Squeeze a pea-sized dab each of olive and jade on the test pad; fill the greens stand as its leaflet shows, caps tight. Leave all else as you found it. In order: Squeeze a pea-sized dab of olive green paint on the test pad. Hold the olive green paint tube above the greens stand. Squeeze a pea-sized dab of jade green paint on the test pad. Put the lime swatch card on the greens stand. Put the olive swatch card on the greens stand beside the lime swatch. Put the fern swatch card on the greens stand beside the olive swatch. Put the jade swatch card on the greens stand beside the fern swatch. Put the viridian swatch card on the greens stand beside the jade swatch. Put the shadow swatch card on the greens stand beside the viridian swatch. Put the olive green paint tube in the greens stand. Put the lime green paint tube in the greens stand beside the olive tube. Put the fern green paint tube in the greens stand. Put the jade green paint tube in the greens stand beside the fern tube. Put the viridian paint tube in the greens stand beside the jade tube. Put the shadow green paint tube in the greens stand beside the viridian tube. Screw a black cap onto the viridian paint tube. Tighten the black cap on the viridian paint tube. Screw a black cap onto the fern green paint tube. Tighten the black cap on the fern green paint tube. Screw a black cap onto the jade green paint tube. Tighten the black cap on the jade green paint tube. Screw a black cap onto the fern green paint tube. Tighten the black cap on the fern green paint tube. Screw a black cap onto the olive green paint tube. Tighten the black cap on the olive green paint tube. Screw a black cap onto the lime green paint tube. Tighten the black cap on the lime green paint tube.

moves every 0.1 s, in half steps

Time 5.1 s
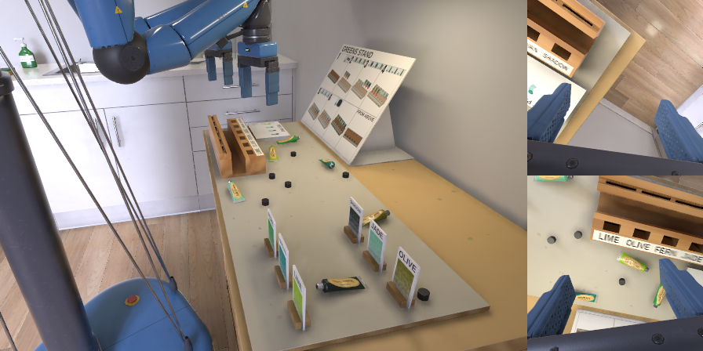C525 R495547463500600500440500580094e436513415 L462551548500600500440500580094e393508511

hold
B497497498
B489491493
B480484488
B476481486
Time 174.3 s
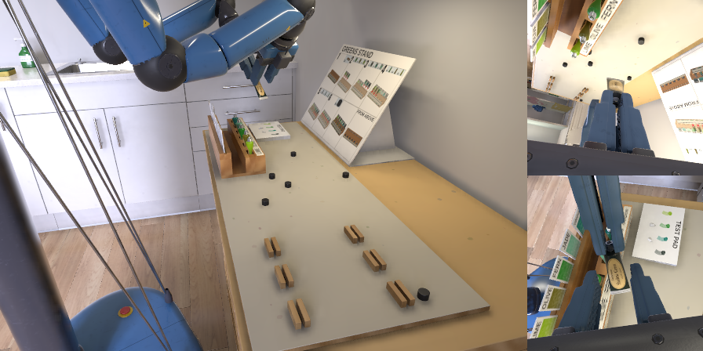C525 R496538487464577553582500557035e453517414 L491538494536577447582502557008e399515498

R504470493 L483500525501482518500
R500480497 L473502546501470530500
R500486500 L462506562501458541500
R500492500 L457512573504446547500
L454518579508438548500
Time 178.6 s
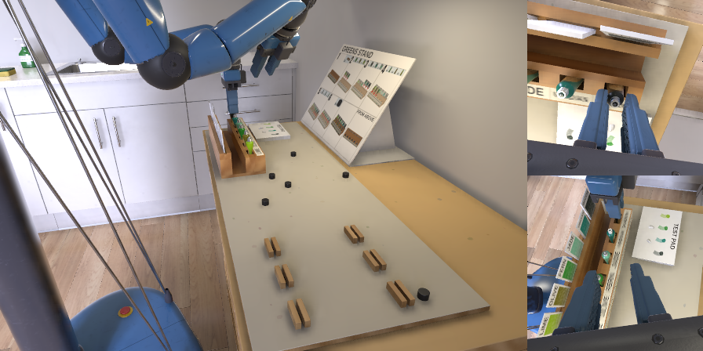C525 R497534486464577553582500557035e455516414 L473571527501600499478501597019e398516498

R501504499501494493500 L500494500
R504510499503484486490 L497486503
R509520497507470476500 L489478514
R514528495509454466500 L477474528
R517536495509440455500 L460476545
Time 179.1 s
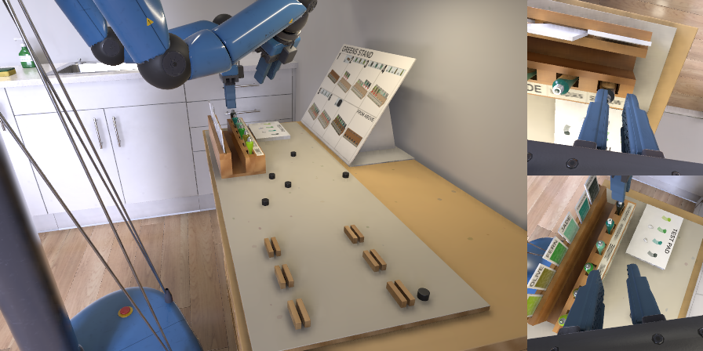C525 R499538485466580549566484573025e455516415 L470566530501600499478501597019e397516498

R520544495511428448500 L443480553
R521548493511420448500 L422484543
R521546493509418449500 L406490527
R521546490509416452500 L391496509
R521546490506414455500 L384498496
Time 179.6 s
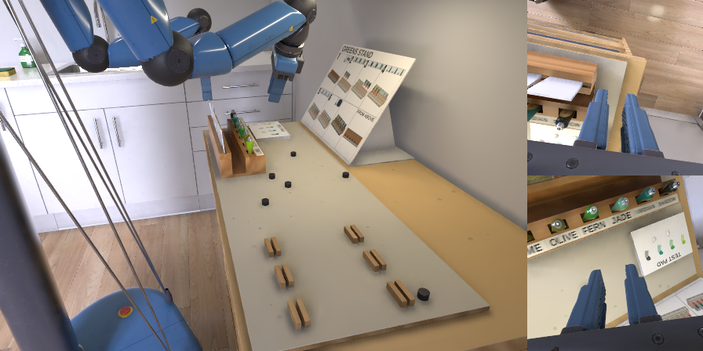C525 R504550484475590536496461592025e456515417 L451563539501600499478502597019e382521496

R521546490503412458500 L391500494
R523546492500412460500 L405498500
R523548492500410463500 L429498508
R521548493498408466500 L455498511
R521548493495408469500 L479498507
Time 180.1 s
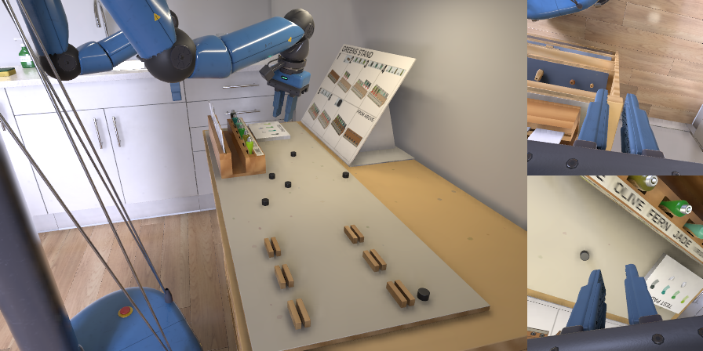C525 R510565481486597519413479545025e456514420 L425562540501600499478501597019e368523487

R523546492493408473500 L493500501
R523546492490408476500
R521544493489410480500 L500500500
R517538495490424484500
R514528495492440489500
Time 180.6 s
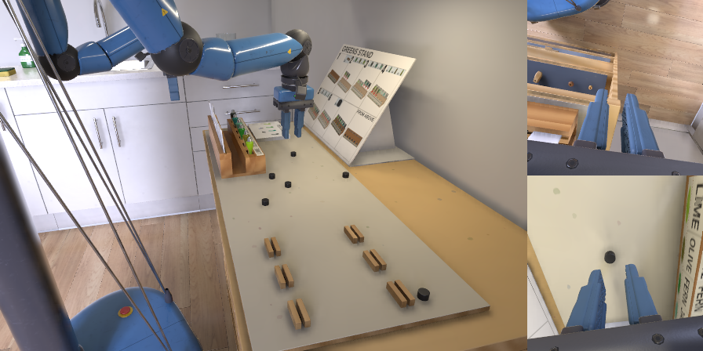C525 R516577479497600504406498466025e458512424 L424562540501600499478501597019e368523487

R509518497493460493500
R504510499496478496500
R501504499499490499500
hold
hold
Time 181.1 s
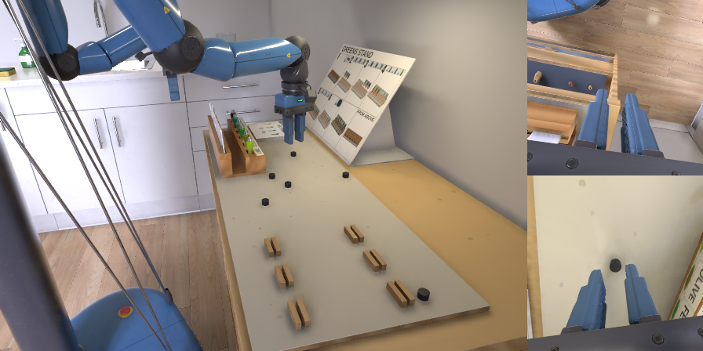C525 R518580479500600500416500446025e459511426 L424562540501600499478501597019e368523487

R500506500
R500516500
R500528500
R500536500
R500534500
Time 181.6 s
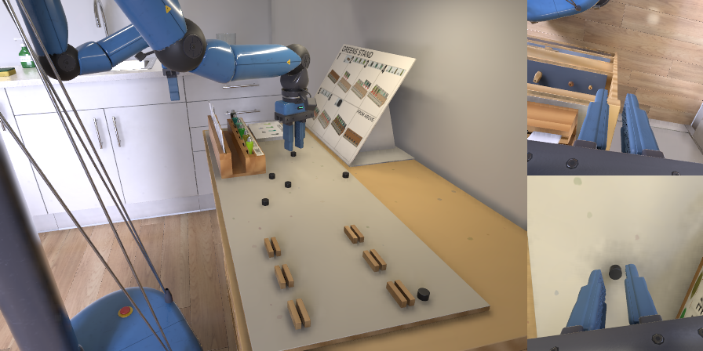C525 R518586479500600500415500447025e460510426 L424562540501600499478501597019e368523487

R500526500
R500516500
R500508500
hold
hold
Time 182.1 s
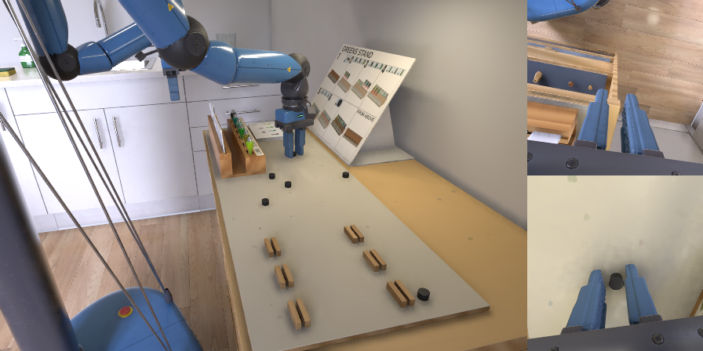C525 R518590479500600500415500447025e461510427 L424562540501600499478501597019e368523487

R500498500500500500475
hold
hold
hold
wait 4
R499496501
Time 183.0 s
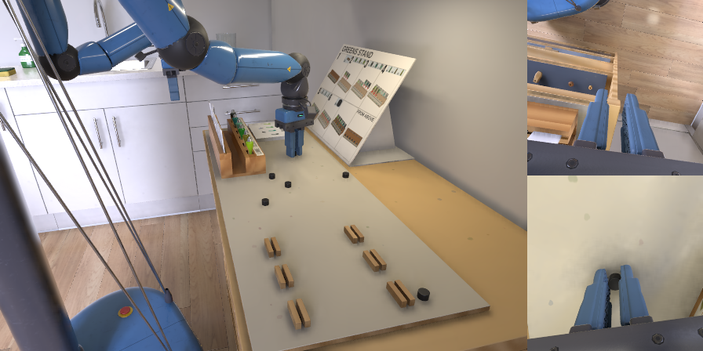C525 R518590479500600500415500447015e461510427 L424562540501600499478501597019e368523487

R497488503501496499500
R487480513500484500500
R474472525500468500500
R458468543500448500500
R443466559500428500500
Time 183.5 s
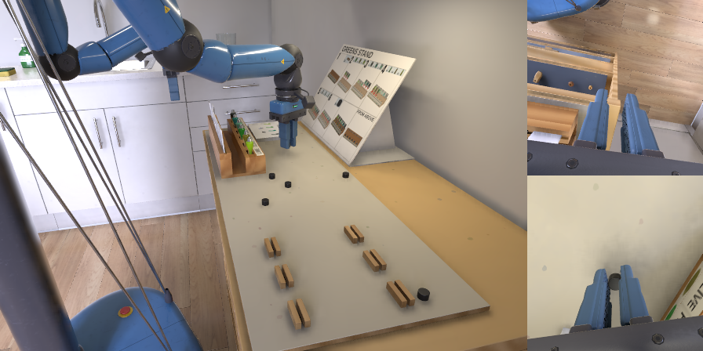C525 R512584485500600500431500428015e457511428 L425562540501600499478501597019e368523487

R431460573500412500500
R424456583500402500500
R421456585500398500500
R420456584500398500500
R420456584500398500500
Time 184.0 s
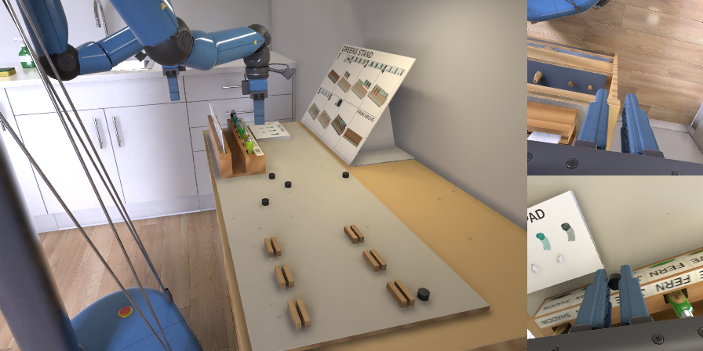C525 R492572507501600500515500401015e451509438 L424562540501600499478501597019e368523487

R424456583499400501500
R431462576500410503500
R441472563501424501500
R457484545500446500500
R473492529500466500500
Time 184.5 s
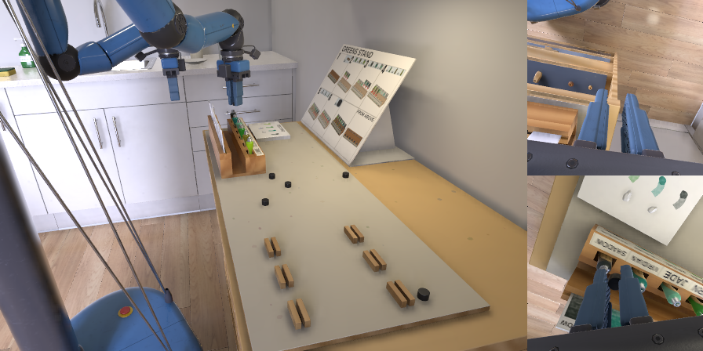C525 R474564525500600499579499439015e446501450 L424562540501600499478501597019e368523487

R487498513501482501500
hold
hold
R500500500
hold
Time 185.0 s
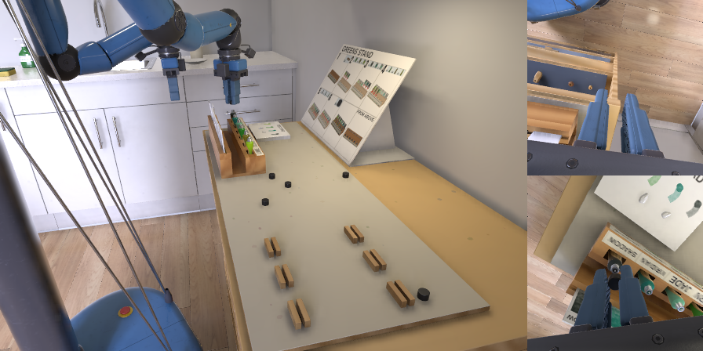C525 R473564527500600500584500446015e446501452 L425562540501600499478501597019e368523487

hold
R500506500
R501514501
R501518501
R501522501
R500520500
